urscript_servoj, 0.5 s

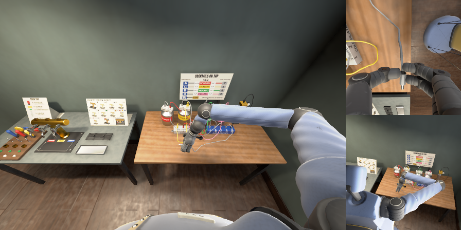R joints 66 47 -88 121 -69 -20 -13, 589 -128 198, 5 25 -97, -98 19 0, 4, tips 0 -16 158, 15 6 160, -15 15 160. Torso joints 931. Base. Camera 139 -12 970, 72 -5 -70, -8 -100 0
servoj([1.1520, 0.8249, -1.5335, 2.1048, -1.2055, -0.3469, -0.2202])
rq_move(248)
set_thumb([0.000, -0.016, 0.158])
set_index([0.015, 0.006, 0.160])
set_middle([-0.015, 0.015, 0.160])
set_torso([0.931])
set_base([0.000, 0.000, 0.0000])

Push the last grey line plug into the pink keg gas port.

servoj([1.1531, 0.8242, -1.5334, 2.1047, -1.2073, -0.3463, -0.2195])
rq_move(255)
set_thumb([0.000, -0.001, 0.149])
set_index([0.015, -0.007, 0.152])
set_middle([-0.015, 0.000, 0.152])
set_base([-0.015, -0.096, 0.0367])
